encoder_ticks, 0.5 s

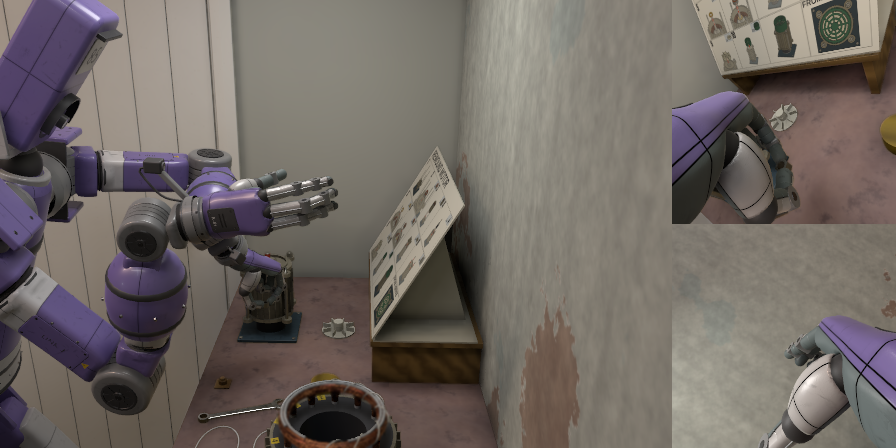R joints 60 -3 15 136 8 -70 79, 545 -237 489, 83 53 18, 52 -85 10, 96, tips 15 -12 123, 21 106 124, 4 106 125, -13 107 122. L joints 107 22 -93 112 53 -110 125, 475 50 146, 0 0 -100, -77 -63 0, 2, tips 18 -34 106, 18 -57 108, 7 -44 63, -10 -42 56. Torso joints 449. Base. Camera 525 -1099 747, 7 93 -35, 100 -8 0
2728,2017,2216,3592,2135,1252,2952,96,15,-12,123,21,106,124,4,106,125,-13,107,122,3269,2300,994,3325,2647,791,3470,2,18,-34,106,18,-57,108,7,-44,63,-10,-42,56,449,0,0,2048

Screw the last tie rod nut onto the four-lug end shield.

2726,2017,2217,3592,2136,1253,2951,96,15,-12,123,21,106,124,4,106,125,-13,107,122,3457,2299,814,3141,2983,806,3798,0,18,-40,104,19,-49,104,7,-44,63,-10,-43,55,449,0,0,2048
